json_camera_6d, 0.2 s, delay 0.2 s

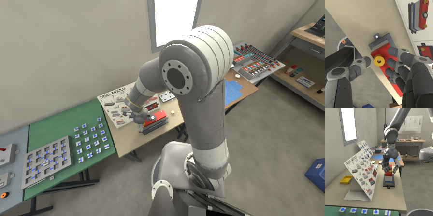R -137 109 773, 0 52 85, 6 -85 52, 38, tips 0 -31 176, 30 29 178, 0 30 179, -30 29 178. Base. Camera 859, 0 -52 -85
{"arm": {"position": [-0.137, 0.109, 0.773], "rotation": [-0.998, -0.055, 0.030, 0.062, -0.850, 0.523], "gripper": 0.038, "thumb": [0.000, -0.031, 0.176], "index": [0.030, 0.029, 0.178], "middle": [0.000, 0.030, 0.179], "ring": [-0.030, 0.029, 0.178]}, "base": [0.000, 0.000, 0.000]}

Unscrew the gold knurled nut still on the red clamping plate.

{"arm": {"position": [-0.138, 0.109, 0.773], "rotation": [-0.576, -0.696, 0.428, 0.817, -0.492, 0.300], "gripper": 0.035, "thumb": [0.000, -0.029, 0.176], "index": [0.030, 0.028, 0.178], "middle": [0.000, 0.027, 0.178], "ring": [-0.030, 0.028, 0.178]}, "base": [0.000, 0.000, 0.000]}
